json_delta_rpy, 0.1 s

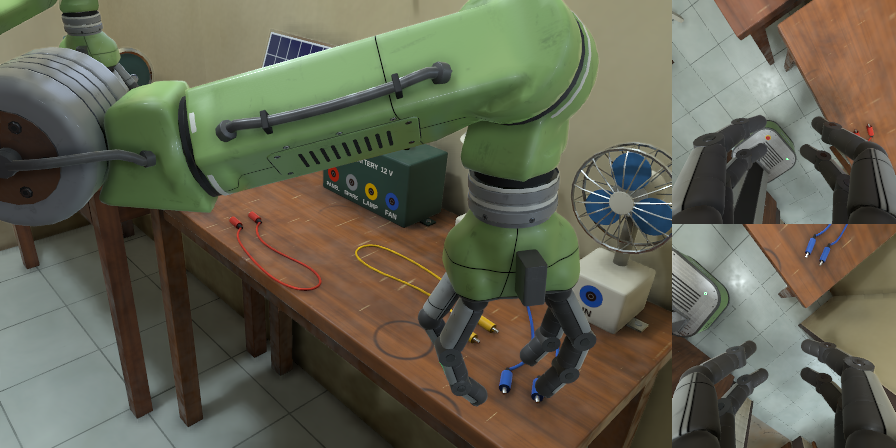R 354 -491 194, 9 -9 -99, 71 -69 13, 49, tips 18 -38 147, 18 27 147, -18 27 147, -18 -27 147. L 448 354 190, 6 2 -100, 78 -63 3, 50, tips 18 38 147, 18 -28 147, -18 -28 147, -18 27 147. Base. Camera -13 -630 522, 65 59 -47, 68 -73 2

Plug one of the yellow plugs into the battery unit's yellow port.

{"right": {"grip": 0.25, "thumb": {"thumb_x": 0.0, "thumb_y": 2.9, "thumb_z": 0.0}, "index": {"index_x": 0.0, "index_y": 1.4, "index_z": 0.0}, "middle": {"middle_x": 0.0, "middle_y": 1.4, "middle_z": 0.0}, "ring": {"ring_x": 0.0, "ring_y": -1.4, "ring_z": 0.0}}, "left": {"grip": 0.26, "thumb": {"thumb_x": 0.0, "thumb_y": -2.9, "thumb_z": 0.0}, "index": {"index_x": 0.0, "index_y": -1.6, "index_z": 0.0}, "middle": {"middle_x": 0.0, "middle_y": -1.6, "middle_z": 0.0}, "ring": {"ring_x": 0.0, "ring_y": 1.5, "ring_z": 0.0}}}
